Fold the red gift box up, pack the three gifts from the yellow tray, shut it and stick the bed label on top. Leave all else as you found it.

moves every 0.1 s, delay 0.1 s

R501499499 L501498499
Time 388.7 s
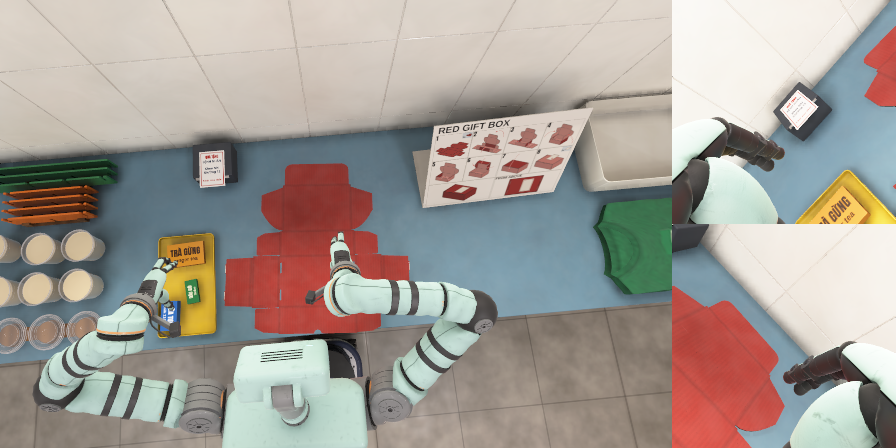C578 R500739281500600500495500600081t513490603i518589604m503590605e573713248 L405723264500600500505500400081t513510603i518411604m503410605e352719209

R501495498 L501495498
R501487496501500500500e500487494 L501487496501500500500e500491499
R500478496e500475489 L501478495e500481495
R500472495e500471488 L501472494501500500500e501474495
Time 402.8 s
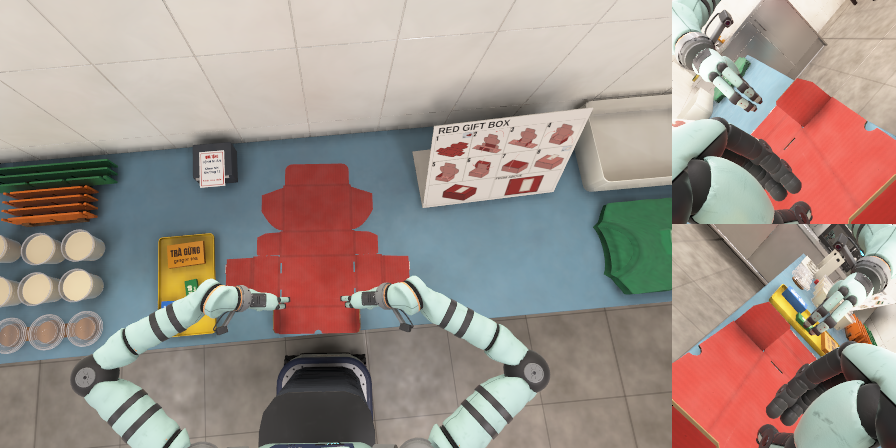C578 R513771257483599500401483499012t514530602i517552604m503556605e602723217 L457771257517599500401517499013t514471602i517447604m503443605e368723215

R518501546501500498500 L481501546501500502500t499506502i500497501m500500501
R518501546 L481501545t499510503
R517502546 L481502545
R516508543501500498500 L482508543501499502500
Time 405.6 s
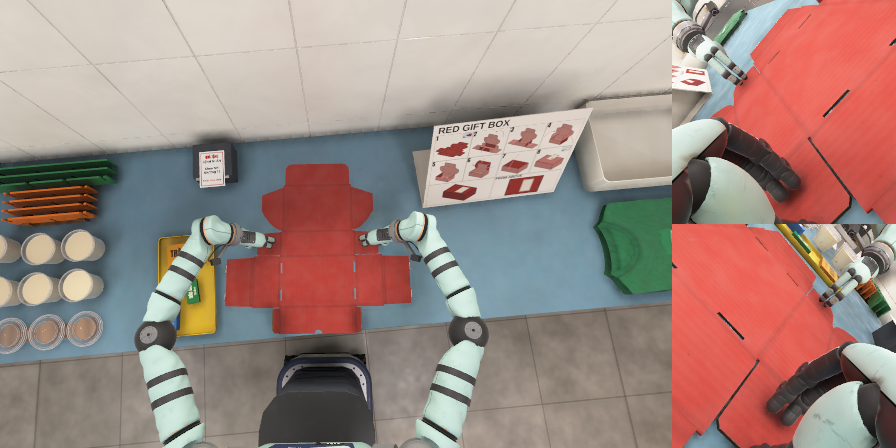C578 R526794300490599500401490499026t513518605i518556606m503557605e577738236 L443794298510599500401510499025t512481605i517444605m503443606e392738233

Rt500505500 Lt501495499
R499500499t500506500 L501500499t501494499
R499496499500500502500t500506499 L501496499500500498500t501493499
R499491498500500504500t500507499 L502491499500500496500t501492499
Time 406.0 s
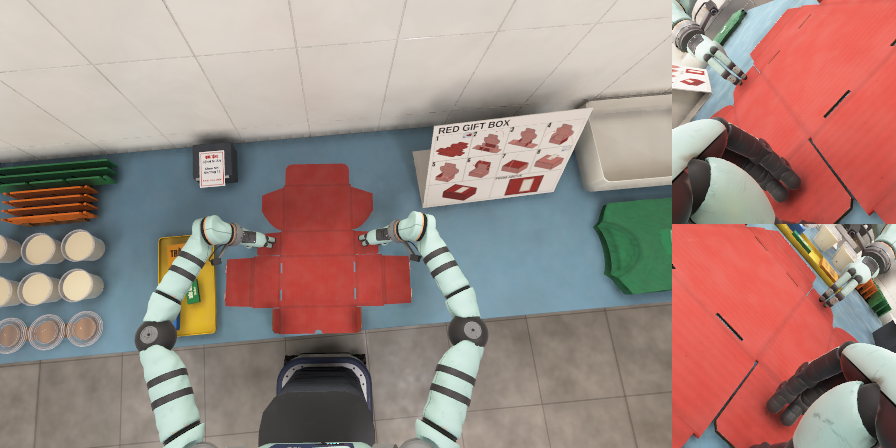C578 R526794300490599500401490499025t513519605i518556606m503557605e577738236 L443794299510599500401510499026t513482605i517444605m503443606e392738234

R498486498500500505500 L503486498500500495500t500491499
R497485497500500505500t500508498 L503485497500500495500
R497490497t500509498 L502490497t500489498
R498495498500499502500t500511498 Lt501488498
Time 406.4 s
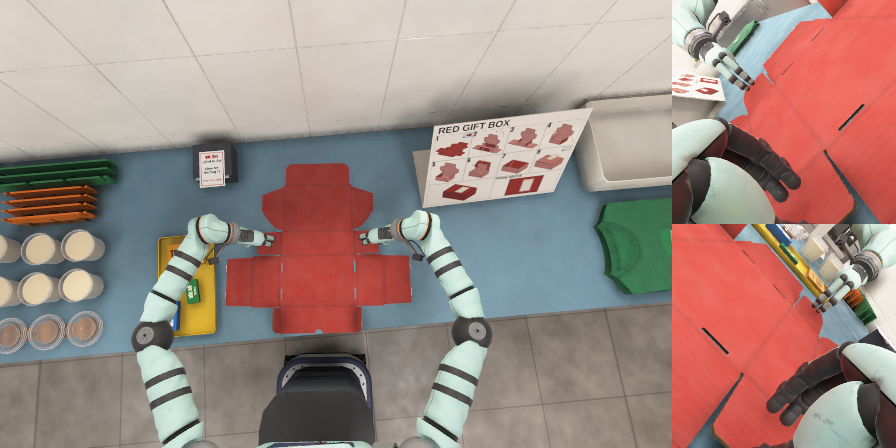C578 R525790300484599500401484499026t512518605i518556606m503557605e579737235 L444790299516599500401516499026t512482605i517444605m503443606e391737233

Lt501487498
Rt501512498 Lt501487497
Rt501513497 Lt501486497
R497497498 L503497498
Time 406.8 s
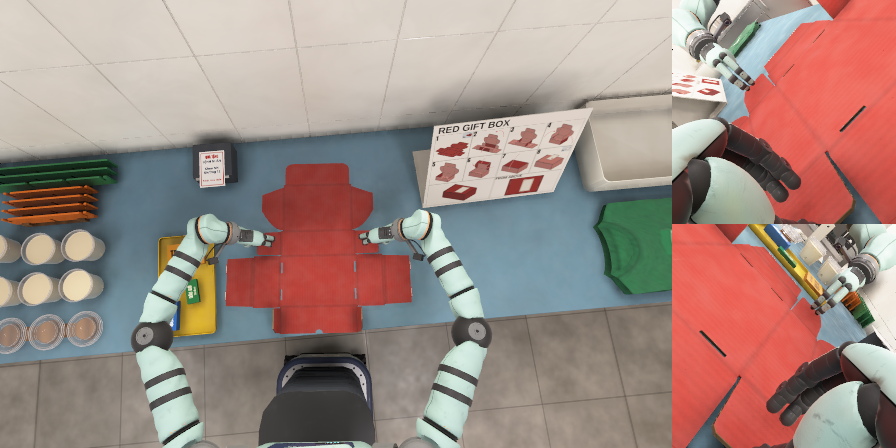C578 R525789300483599500402483499026t512518605i518556606m503557605e578737235 L444789299516599500401516498025t512481605i517444605m503443606e391737233

R495492498500500501500t501514497 L505491498500500498500t501486497
R492486497500500503500t501515496 L508485498500500497500t501485496
R490482497500500505500 L511482498500500495500t501484496
R488482498500499507500t502517496 L512482498500501493500
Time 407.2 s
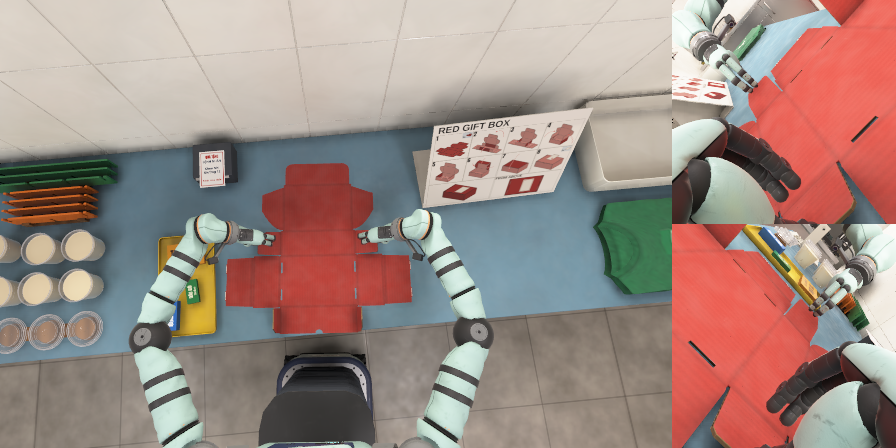C578 R524785300481598500402481499026t512518605i518556606m503557605e579736235 L445785299519598500402519498025t512482605i517444605m503443606e390736233

R486484498500499509500t502517496 L514484499500501490500t502483496
R484487498499500511500 L516487500500500488500t503484496
R483491499499500512500t503515496 L517491499500500489500t503486496
R483493499499499510500t504509498 L517493499500501490500
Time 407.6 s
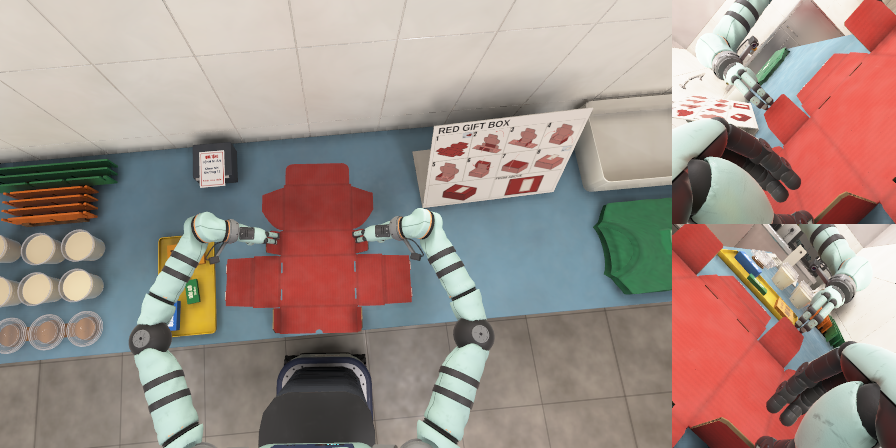C578 R518778300468595500405468499014t511530602i518556606m503557605e579736235 L451777299532595501405532498014t512470602i517444605m503443606e390736233

R492485498500499506500t503502500 L508485499t503499500
R505477498t501492503i500502500m500502500 L495478498t500510503i500498500m500498500
R520489497500500497500t499481503i500508500m500508500 L480489496500500504500t499519504i500492500m500492500
R529509497500500491500t498478503i500511500m500511500 L471508496500500509500t498522503i500489500m500489500
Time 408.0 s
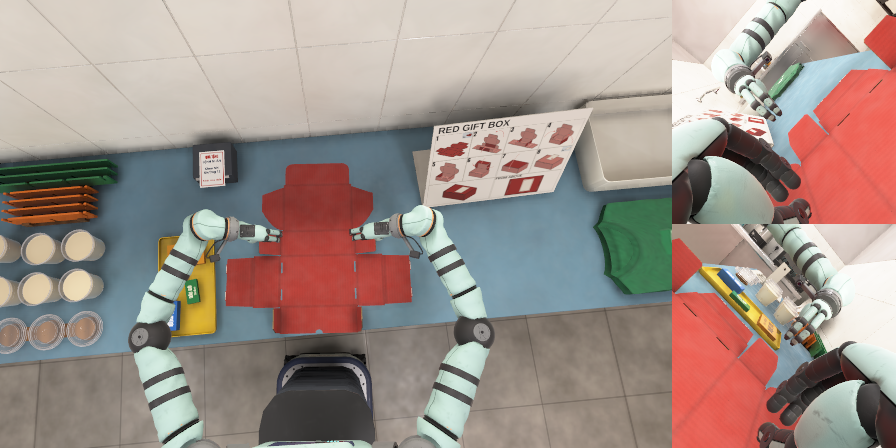C578 R517772300462593500407462498014t514531602i518557606m503558605e579736235 L452772299537593500407537499015t514470602i518443605m503442606e390736233

R526525499500500488500 L474525498500500512500
R516534500500500487500 L484534499500500512500
R501533500500500490500t500496500 L499533500500500510500
R488523498500500494500 L512524499500500507500
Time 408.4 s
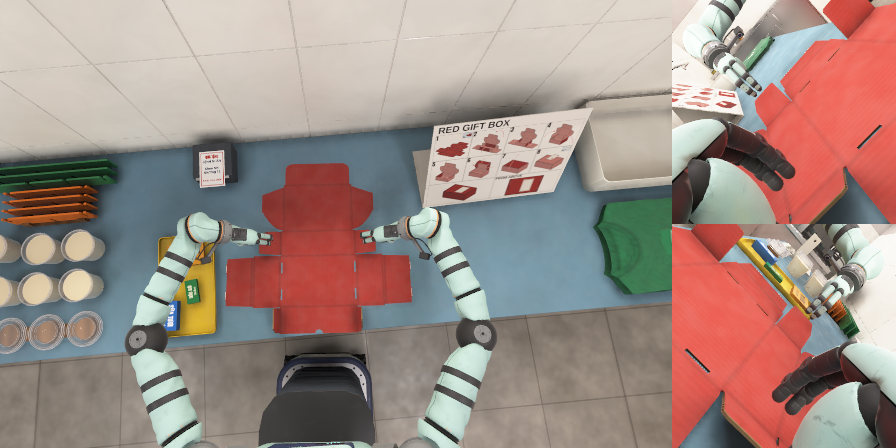C578 R527784300479598499402479498042t512512605i518567606m503568605e580735234 L442784299521598500402521499043t512488605i518433605m503432606e388735232

R480502497 L520502498
R476483497501500499500 L524482498
R475476497 L525476498
R475479497 L525480498
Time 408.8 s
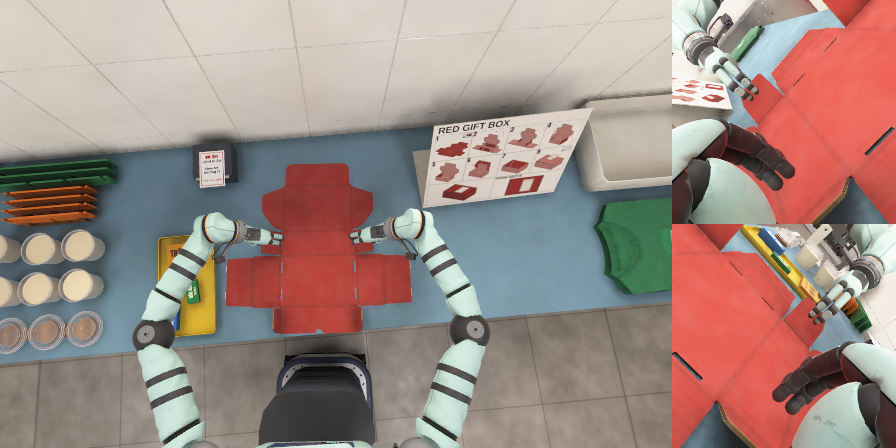C578 R518784300482598500402482498044t512511605i518567606m503568605e577736236 L451784299517599500401517499044t512489605i518433605m503432606e392735234

R474487498 L527487499
R472494499 L528493500
R472501499 L527500499
R475506498 L525507498
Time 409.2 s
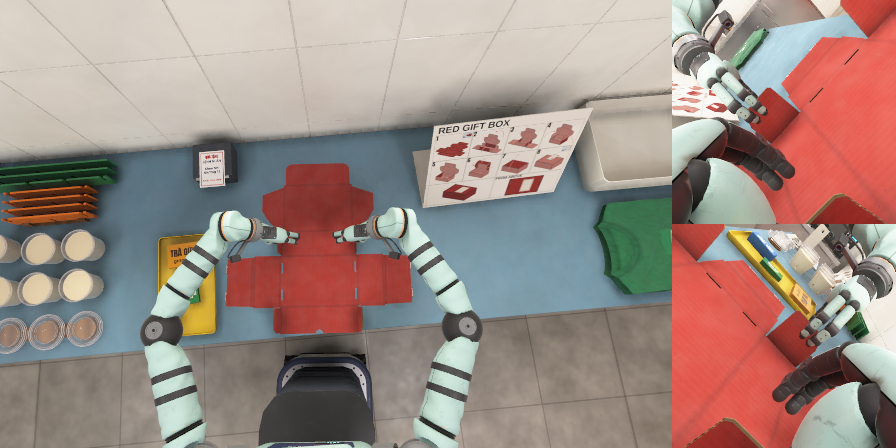C578 R506780300483598500402483498045t513510605i518567606m503568605e572733239 L463780299517599500401517499045t512490605i518433605m503432606e398733237

R480511497500500502500t500502500 L520512499500500498500
R486515498500501504500 L514515499500500496500
R493516499500501505500 L507516499501499495500t501498500
R499515498501500504500 L501515498501500495500
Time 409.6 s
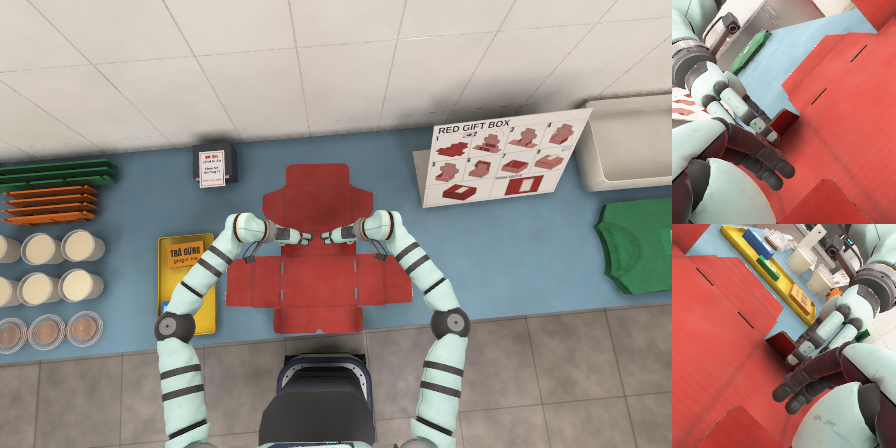C578 R498786299479598499402479499044t513511604i518567606m503568605e566737240 L471786299521598500402521499044t512489604i518433605m503432606e403737238

R502511498501500503500 L498512498500500496500
R502508498500500503500 L497507498
L498503498501500499500t500501500
R502498498t500499500 L499497499
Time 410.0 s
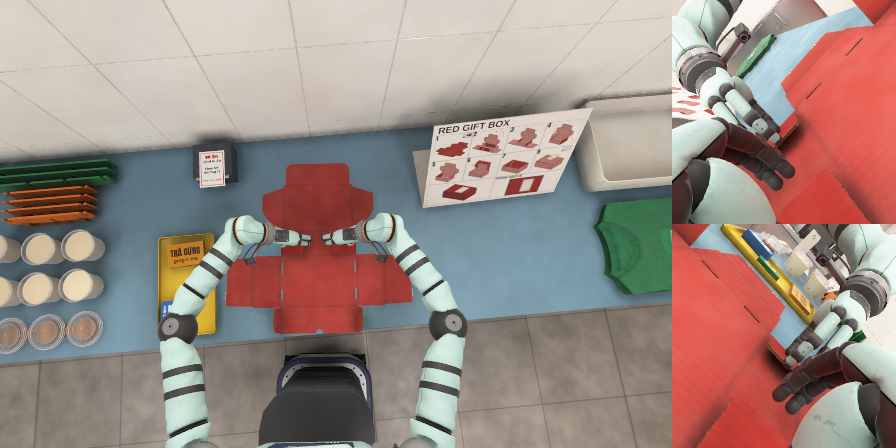C578 R498791299474597500403474499043t513512604i518567606m503568605e566742239 L470791299525597500403525498042t513487604i518433605m503432606e403742237

R506482499500500498500 L495481499500500502500t500502500
R511465498500500496500t500502500i500497500m500497500 L489465497500500504500t500498500i500503500m500504500
R518457495500500495500t500508500i500491500m500492500 L482458494500500505500t500491500i500508500m500509500
R525459492500500495500t500504500i500497500m500499500 L476459491499500505500t500496500i500503500m500502499
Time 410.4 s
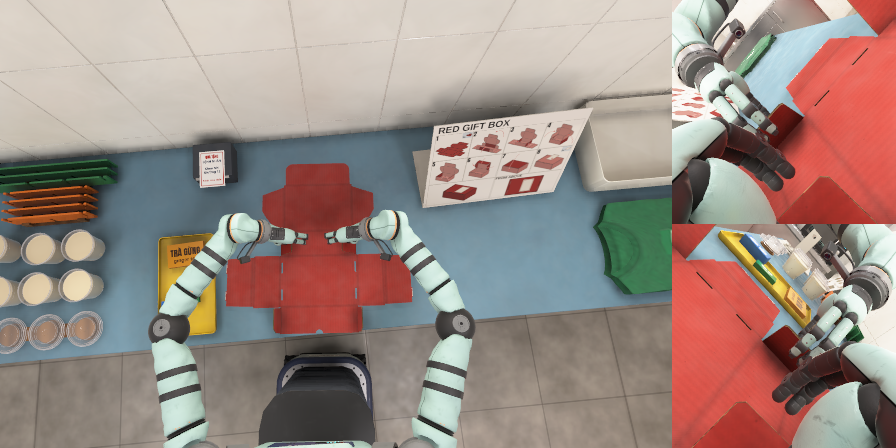C578 R502781299478598500402478499041t513513605i518566606m503567605e569737239 L467781299522598501402522499041t513488604i518434605m503434606e400737237

R532472487500500496500t501518497i499489498m500494499 L468472486499500504500t501482496i500511498m500506498
R539487483500500497500t500501500i500497500m500498500 L462487481500500503500t499498500i500504500m500505500
R543498480500499498500t500503500i500496500m500495500 L458498478500500502500t499498500i500504500m500504500
R545504478499499498500m500496500 L455504477499501502500i500499501
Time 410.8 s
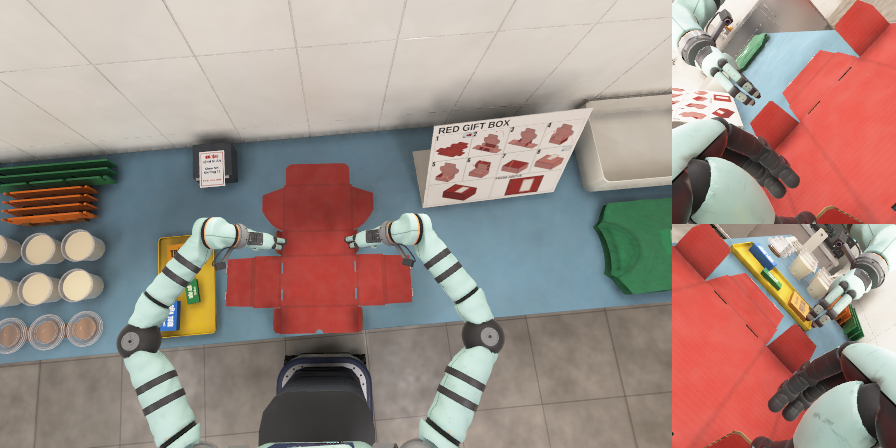C578 R518772294484599501401484499024t513523604i518557605m503561605e582728234 L452771292516599501401516498022t513477603i518443605m503441605e388728232

R545508477499500498500t501511497i500492498m500496499 L455508475499501502500t501486496i500510497m500504498
R544511475499500498500t502526491i499483494m500492497 L457512473499500502500t500500501i500501500m500502500
R541517474499500498500t500501500i500499500m500499500 L461518472499500502500t501493499i500505499m500503500
R538523473499499498500t499490503i500507502 L464523472t501486495i500509497m500506499
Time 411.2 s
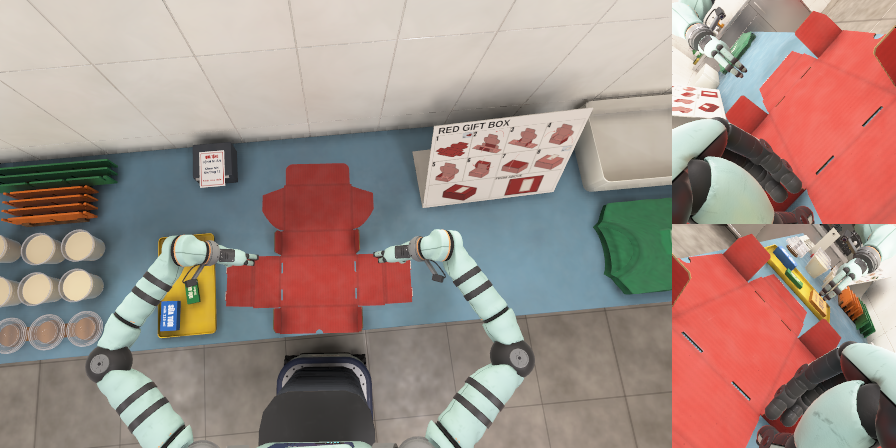C578 R537776283487599501401487499002t514536600i517547602m503554603e597727223 L432776282513599501401513498015t513473603i518447604m503444604e373727220

R536526473500499498500 L465525472499501502500t500504501i500497501m500499501
R533524475500500498500m500501501 L467523473t499509502
R520514484 L480514483499500501500
R506503493t500499500 L494504493
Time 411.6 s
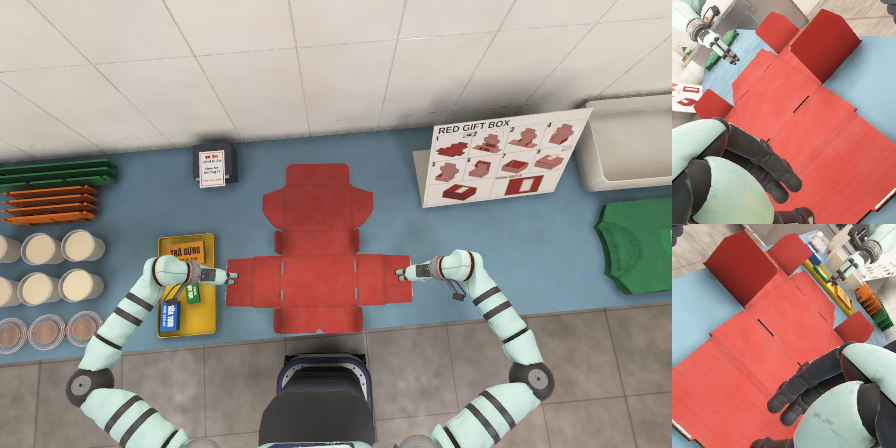C578 R552787273489599501401489499022t513522605i518556605m503557605e607728211 L418787271511599501401511498017t513474604i518445605m503444605e363728208

hold
R500499500 L500499500
R500500500 L500500500
R501508500 L502509499
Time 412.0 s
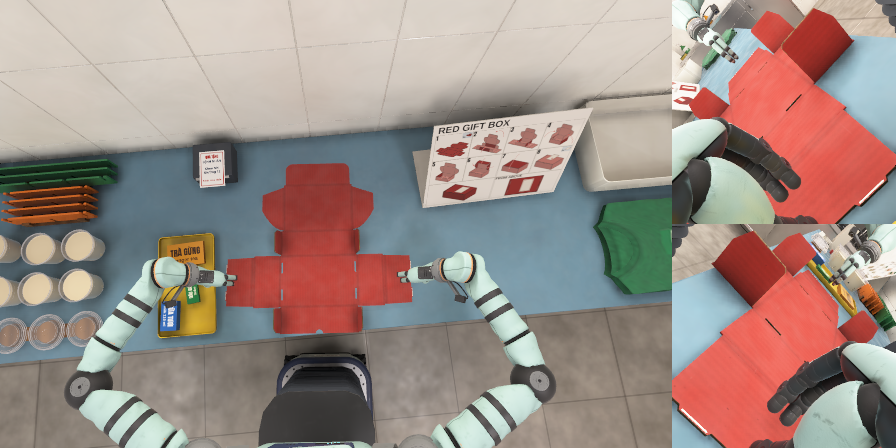C578 R553788272489599500401489499022t513522604i518557605m503557605e607728210 L417787270511599500401511498022t512478604i518444605m503443605e362728207

R502517501500499500500 L503517499
R501516501 L503515500
R499510500 L503510500
R495503499 L505504499
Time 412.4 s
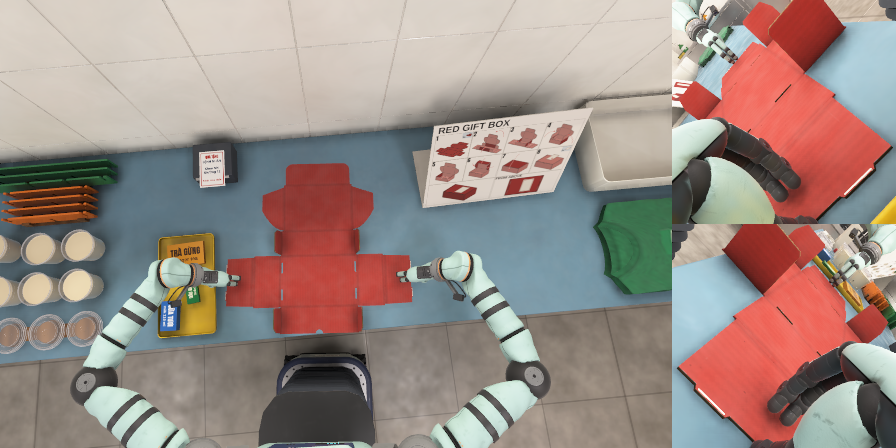C578 R553794273489599500401489498022t513522604i518557605m503557605e606732211 L418794270511599500401511498022t512478604i518444605m503443605e363731208

R492500498 L508500498
R492500499 L509500499
R493500499 L508500500t501498500
R495500499t500503500 L506501500500500500500
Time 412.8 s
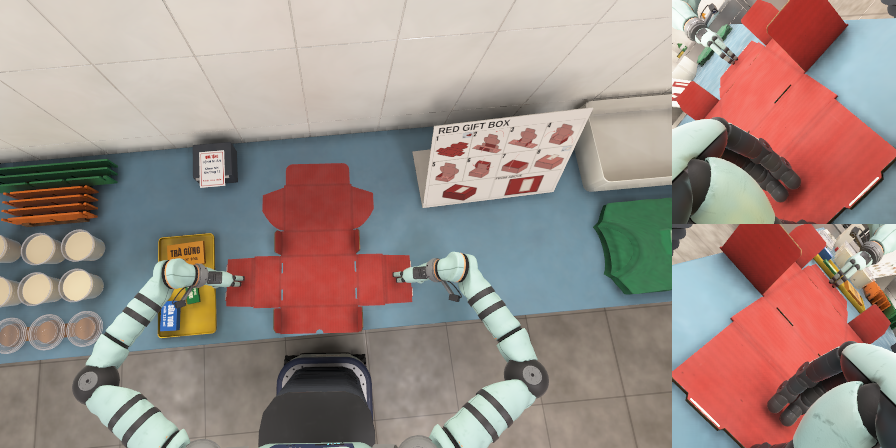C578 R550794273490599500401490498025t512519605i518557605m503557605e606732212 L421794270510599500401510498026t512482605i518444605m503443605e364732209

Rt501505499 Lt501494500
R498501500t501506499 Lt501492499
R498500500t501506499 L501501499500500499500t501491499
R498496499500500502500t501507499 L501496499500500497500
R498490499500500504500t501508499 L502491499500500495500t501490498
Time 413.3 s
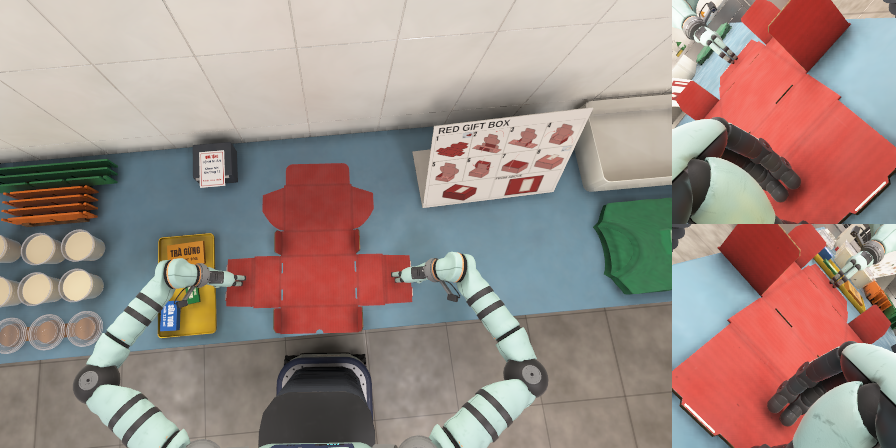C578 R550794273490599500401490498026t513518605i518557605m503557605e605732212 L422794270510600500400510498027t513483605i518444605m503443605e364732210

R498485499500500505500t501509499 L503486498500500495500t501489498
R497485498500500505500t500511499 L504485497500500495500t500488498
R497490498500500504500t500512498 L503490498t500486497
Rt501515498
